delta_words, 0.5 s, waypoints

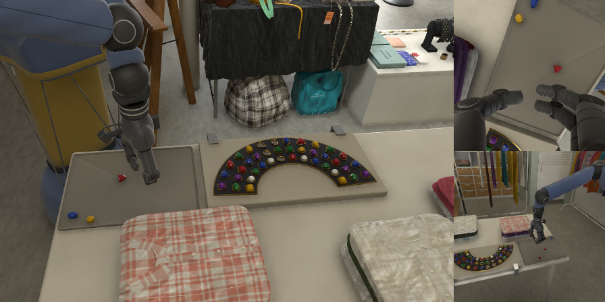R -179 672 677, 0 100 0, -48 0 88, 20, tips 0 -22 159, 15 20 160, -15 20 160. Base. Camera 725, 2 66 75, 100 -3 0

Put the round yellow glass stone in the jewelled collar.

R left 95 down 9 near 77 ccw 2 open 1t500500500i500500500m500500500 B500500500
